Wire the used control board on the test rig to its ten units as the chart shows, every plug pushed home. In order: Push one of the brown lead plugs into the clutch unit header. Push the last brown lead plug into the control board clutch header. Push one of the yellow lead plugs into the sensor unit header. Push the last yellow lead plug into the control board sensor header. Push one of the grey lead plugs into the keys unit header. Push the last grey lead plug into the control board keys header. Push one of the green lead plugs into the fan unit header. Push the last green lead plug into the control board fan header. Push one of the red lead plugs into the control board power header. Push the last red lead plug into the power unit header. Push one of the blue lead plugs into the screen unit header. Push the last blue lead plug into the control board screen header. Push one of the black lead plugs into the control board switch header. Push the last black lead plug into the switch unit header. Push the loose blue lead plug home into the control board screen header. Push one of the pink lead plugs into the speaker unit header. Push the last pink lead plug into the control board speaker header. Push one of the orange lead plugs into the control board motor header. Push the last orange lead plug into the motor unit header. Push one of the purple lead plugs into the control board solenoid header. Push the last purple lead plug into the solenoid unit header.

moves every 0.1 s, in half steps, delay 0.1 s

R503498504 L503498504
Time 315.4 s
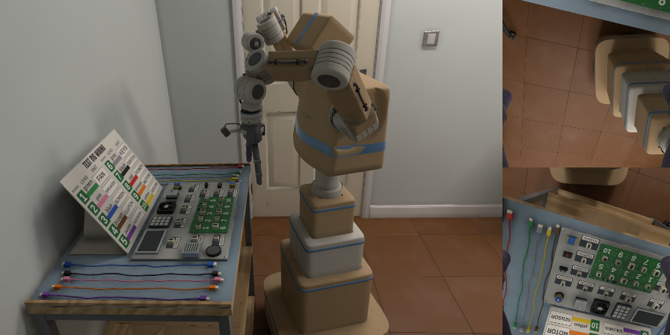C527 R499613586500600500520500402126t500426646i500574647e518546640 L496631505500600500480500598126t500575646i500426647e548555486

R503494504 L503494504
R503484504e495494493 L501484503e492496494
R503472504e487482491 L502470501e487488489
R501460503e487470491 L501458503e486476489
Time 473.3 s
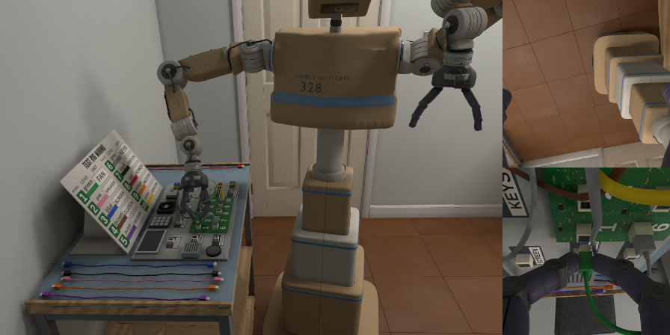C527 R447682521507580441600491499006t500488645i500511645e427581596 L617592477500600500404500527126t500575646i500426647e659520511

R502510501
R502508501
R502508501
R502508501i500480490
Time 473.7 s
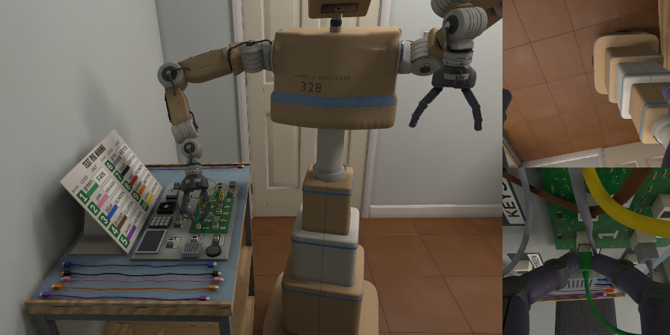C527 R447684521507580441600491499006t500488645i500511645e428583594 L617592477500600500404500527126t500575646i500426647e659520511

R502510501t500518491i500475487
R503514499t500521489i500471484
R503516499t500524487i500468481
R503518499t500526485i500464477
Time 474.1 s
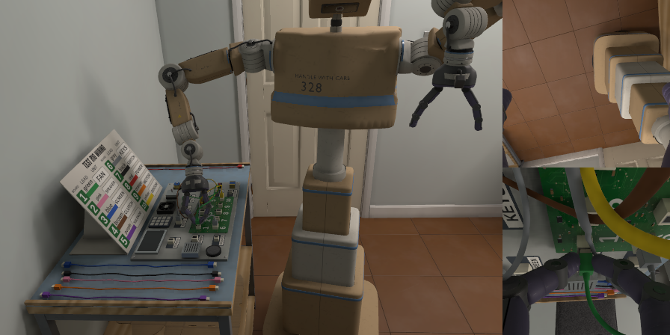C527 R447685520506580440600491498005t500489645i500511645e428584594 L617592477500600500404500527126t500575646i500426647e659520511

R502520501t500529483i500461473
R502516501t500529482
R502518501i500460473
R502514501
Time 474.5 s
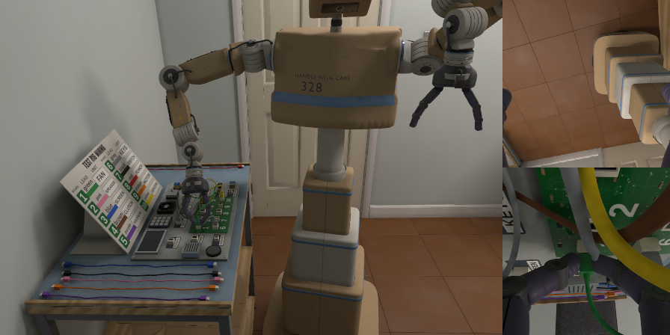C527 R447686520506580440600491498005t500489644i500511644e428585593 L617592478500600500404500527126t500575646i500426647e659520511

R503508504
R503504504
R503500504
hold
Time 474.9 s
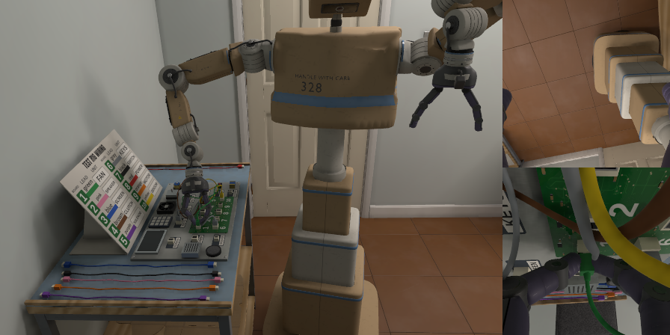C527 R447686520506580441600491498005t500489644i500511645e428585593 L617593477500600500404500527126t500575646i500426647e659520511

hold
R501496503
hold
hold
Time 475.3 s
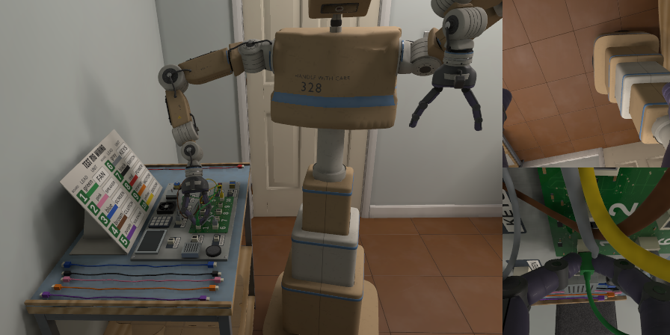C527 R447686520507580441600491499005t500489644i500511645e428584593 L617592477500600500404500527126t500575646i500426647e659520511

hold
Rt500528483i500460472
Rt500522487i500467479
Rt500507496i500486493
Rt500493501i500506501
Rt500490502i500510502
Rt500489501i500512502
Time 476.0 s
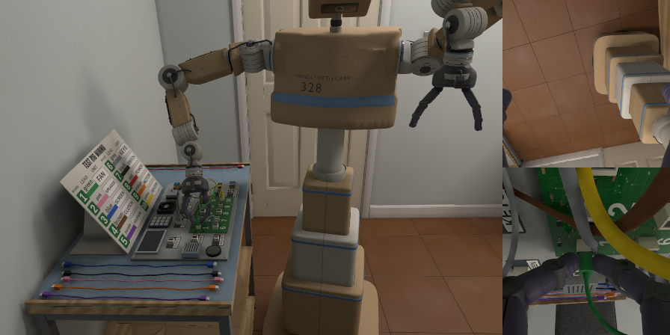C527 R447686521507580441600491499010t500486645i500513645e428584593 L617592477500600500404500527126t500575646i500426647e659520511

R502498501t500491501
Ri500503500
hold
Rt500503499i500493498e501506507
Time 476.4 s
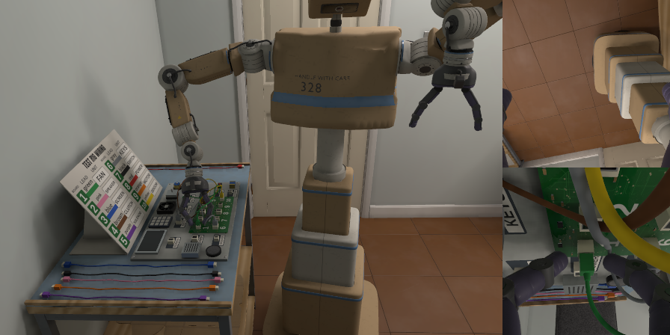C527 R447686521507581441600491498030t500476646i500522647e428584593 L617592477500600500404500527126t500575646i500426647e659520511

Rt500513496i500482494e503514517
Rt500522492i500471487e504518520
Rt500520492i500474488e504518520
Rt500510497i500485494e504516520
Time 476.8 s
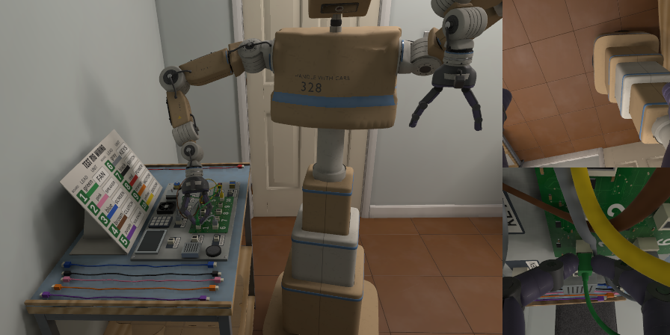C527 R447686520507581441600491499007t500487643i500510643e429587596 L617592477500600500404500527126t500575646i500426647e659520511

Rt500503500i500493499e505516518
Rt500497502i500502502e506518519
Rt500495502i500505502e506518519
Re508522515
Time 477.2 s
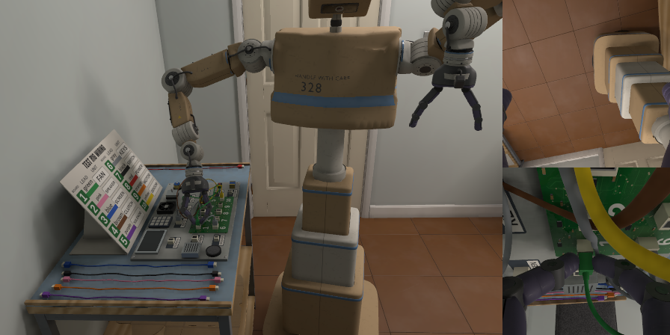C527 R447686521507581441600491499010t500486644i500512645e430590601 L617592477500600500404500527126t500575646i500426647e659520511

R502498501t500498501i500502501e509522518
Re511524519
Re511524519
Re513526520
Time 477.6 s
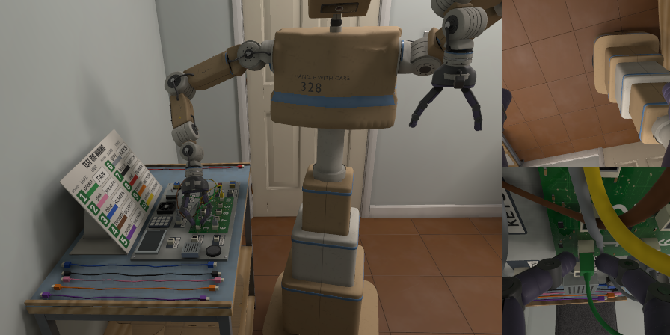C527 R447686521507581441600491499016t500483646i500516646e431594605 L617592477500600500404500527126t500575646i500426647e659520511

Re514528520
R500488509
R499474520
R498452528500498500500
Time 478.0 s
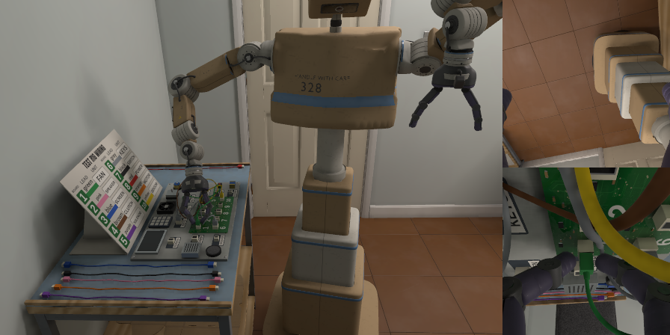C527 R447685522507581441600491499016t500483646i500515646e433598609 L617592477500600500404500527126t500575646i500426647e659520511

R498430530t500496500i500505500
R498408528506492501500
R497392521513484500500
R490386531520478501500
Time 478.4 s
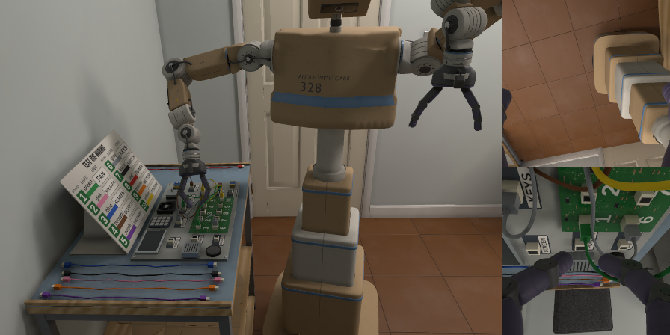C527 R446670527508582444600491502023t500480646i500519646e429583612 L617592477500600500404500527126t500575646i500426647e659520511

R479394552523474502500
R469424583526470506500
R460458605528468507500
R458484618530466508500
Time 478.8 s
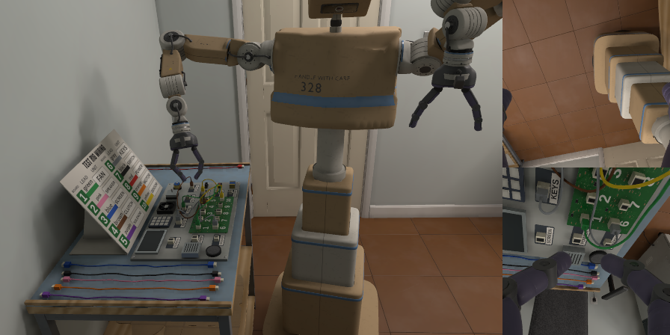C527 R441652540514591460598493519025t500479646i500520646e428559614 L617592477500600500404500527126t500575646i500426647e659520511

R455494620532464511500e516436494
R455498618531462513500e515446492
R455498623532460516500e515450487
R458496622533460518500
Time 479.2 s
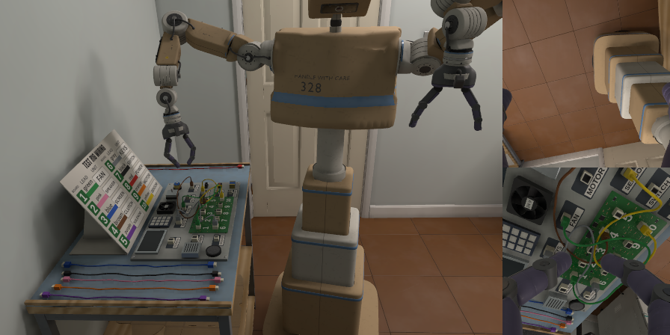C527 R431651566513598485590494543025t500479646i500520646e432543614 L617592477500600500404500527126t500575646i500426647e659520511

R459496620532460522500
R459498620530460526500
R461498621529460527500
R462498619526460528500
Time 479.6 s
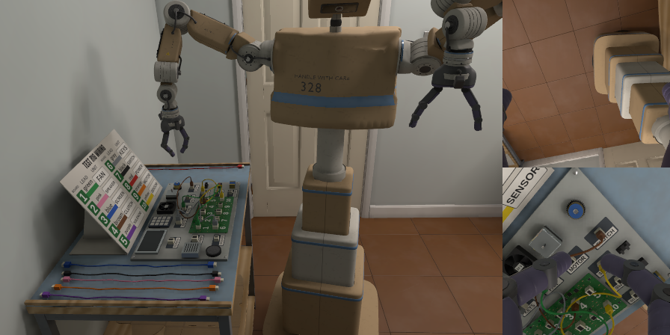C527 R422652591498600508575496566025t500479646i500520646e435535612 L617592477500600500404500527126t500575646i500426647e659520511

R461498621525460530500
R460498623522460533500e507490504
R462498619519462534500e504498511
R456502617515464534500e499514524
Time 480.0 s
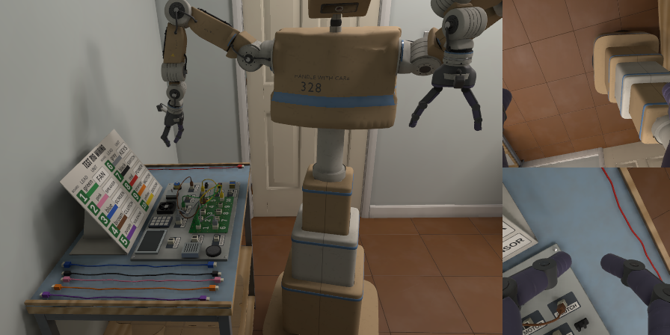C527 R412652617473594520554497584025t500479646i500520646e438531613 L617592477500600500404500527126t500575646i500426647e659520511

R446510610513464533500
R427522591510466534500
R407538563510466534500
R397552532507470532500
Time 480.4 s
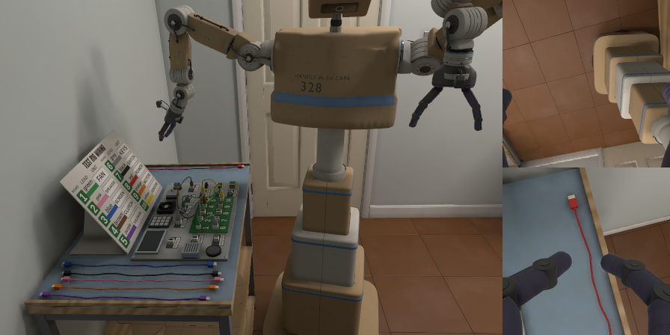C527 R398655637447583519531499595025t500479646i500520646e436537619 L617592478500600500404500527126t500575646i500426647e659520511

R400566513504472529500
R417576506501474525500
R437584502500478522500
R457582501499484520500
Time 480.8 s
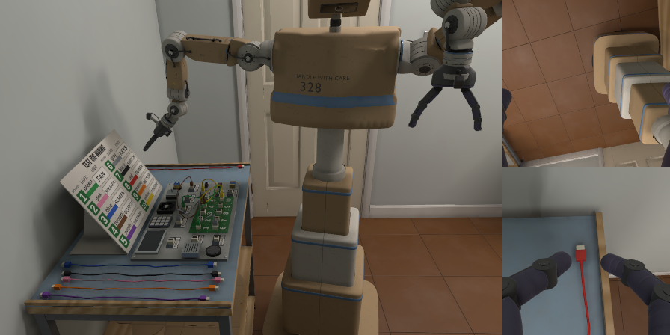C527 R378669641430571509512499599025t500479646i500520646e430560621 L617592477500600500404500527126t500575646i500426647e659520511

R474574498499488515500
R483562498497492510500
R489546499497496505500
R495530497
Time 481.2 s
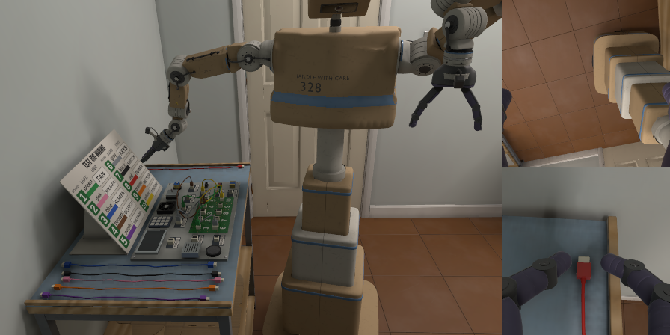C527 R371684641424565503504500600025t500479646i500520646e431582620 L617592477500600500404500527126t500575646i500426647e659520511

hold
hold
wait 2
R502498501
hold
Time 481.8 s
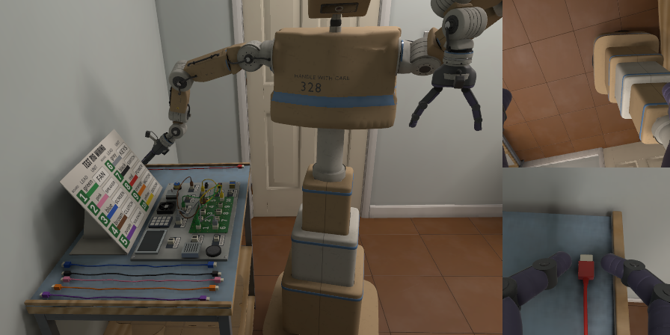C527 R371687640424564503504501600025t500479646i500520646e432587620 L617592477500600500404500527126t500575646i500426647e659520511

R503498499
hold
hold
R502498501500498500500
R504508502502490501500t500503499i500496499
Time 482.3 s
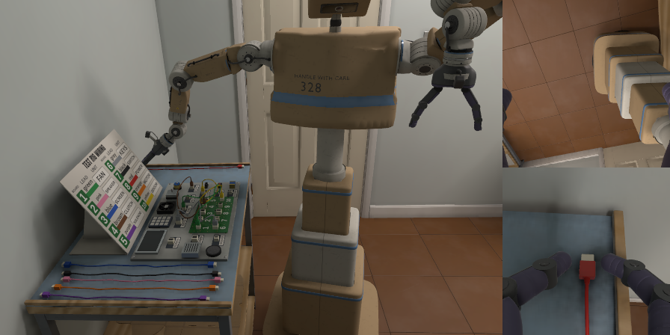C527 R371687640423564503504501600025t500479646i500520646e432587620 L617592477500600500404500527126t500575646i500426647e659520511

R506518501502484501500t500510497i500485495
R507522499t500504499i500493498
R504518500t500511496i500484494
R504510493t500495502i500508503
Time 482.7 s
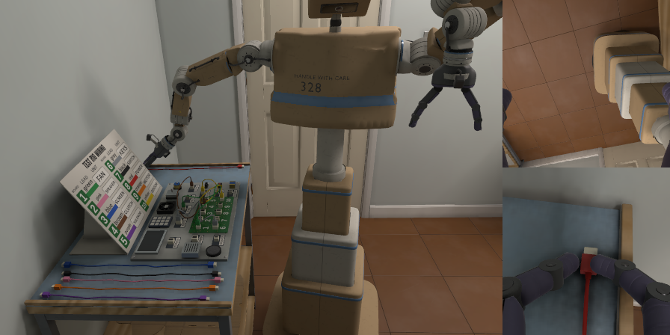C527 R371690640423564498497500600009t500486644i500511643e434592621 L617592477500600500404500527126t500575646i500426647e659520511

R503508484i500511505
R503510486i500515506
R501514494i500513505
R501516498i500513505
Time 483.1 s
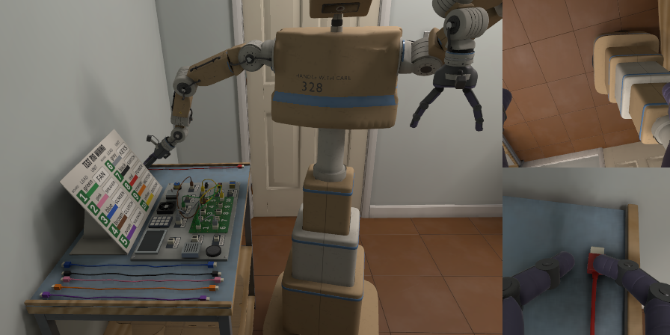C527 R371690638423563498497499600016t500481646i500514644e434593620 L617593477500600500404500527126t500575646i500426647e659520511

Ri500513506
Ri500514506
Ri500514506
R499514502i500515506
R501496503i500516506
R500478504i500517507
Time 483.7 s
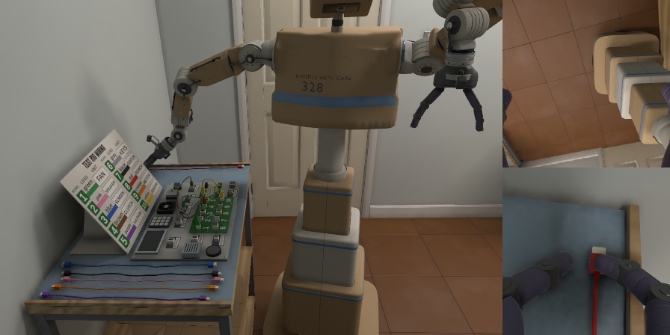C527 R371690638422563498497499600018t500481646i500515644e434593620 L618593477500600500404500527126t500575646i500426647e659520511

R497466514i500514505
R498462517i500497499
R505472513i500490496
Ri500489496
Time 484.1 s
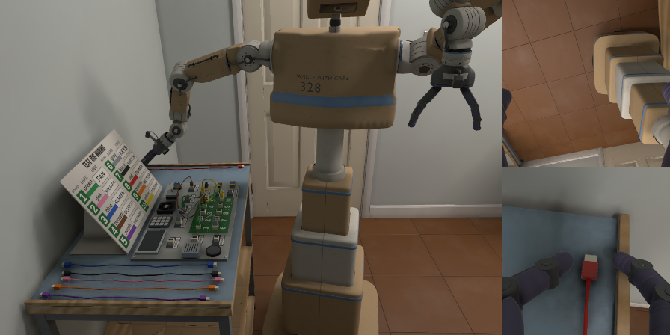C527 R370685640423564498497500600033t500481646i500531651e432587621 L616592478500600500404500527126t500575646i500426647e659520511

hold
hold
R499498502
R497500501500510500500
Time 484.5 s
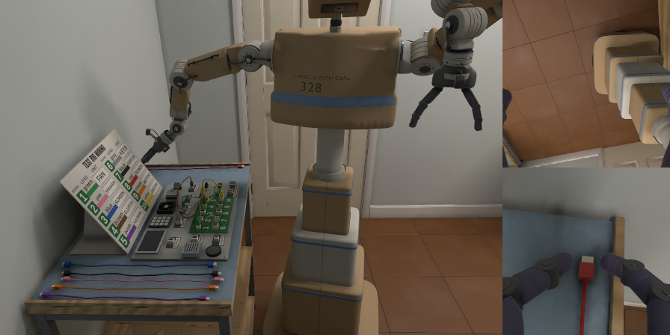C527 R371684640423564498497500600023t500481646i500520647e432586621 L617592477500600500404500527126t500575646i500426647e659520511

R494502499500520500500i500499500
R492502498499526502500
R492502498500528500500
R494502499500530500500
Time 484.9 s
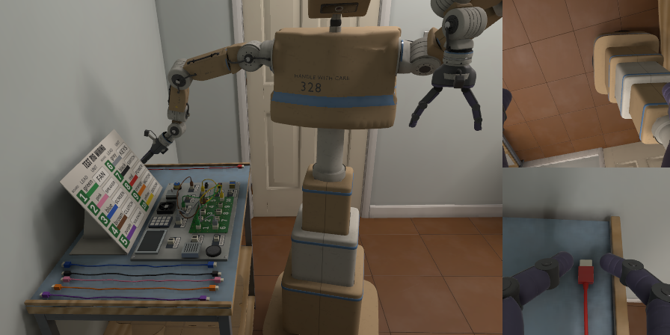C527 R369685640423564506508500600022t500481646i500519647e431585620 L617592477500600500404500527126t500575646i500426647e659520511

R494504499500534500500
R496508498500536500500
R496508498500536500500
R496508498500538500500
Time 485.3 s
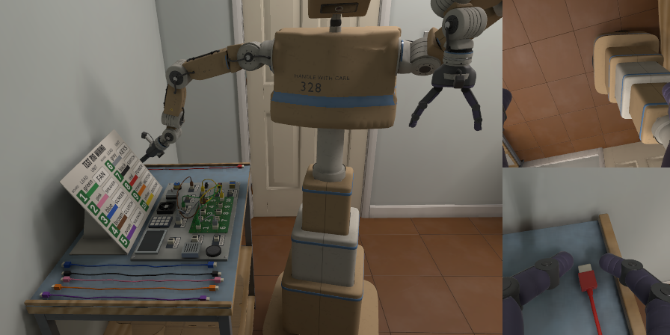C527 R368687640427564523531501595022t500481646i500519647e431585617 L617592477500600500404500527126t500575646i500426647e659520511

R499508497500534500500
R501508498501526498500
R502508501501520498500
R503508499500518500500
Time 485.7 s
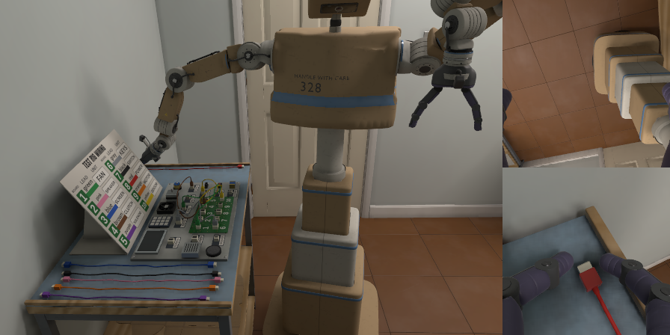C527 R367689640434564539551500586022t500481646i500519647e431589613 L617592477500600500404500527126t500575646i500426647e659520511

R502508501502516501500
R502508501502510501500
R503510499
R503508499
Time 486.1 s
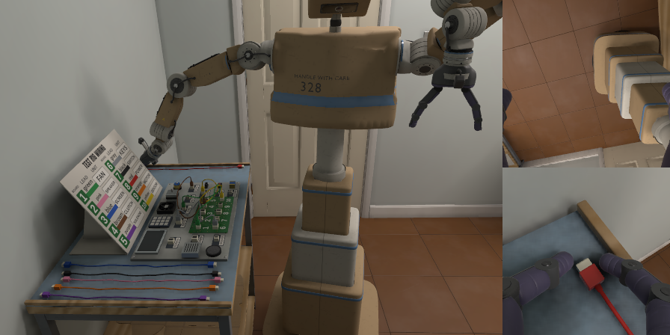C527 R367692640439564546560500580022t500481646i500519647e432594611 L617592477500600500404500527126t500575646i500426647e659520511

R502508501
R502496501
hold
hold
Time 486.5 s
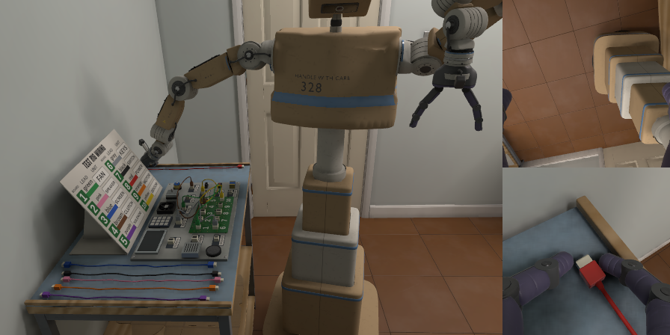C527 R367693640439564547561500580022t500481646i500519647e433596610 L617592477500600500404500527126t500575646i500426647e659520511

hold
hold
hold
R503498495
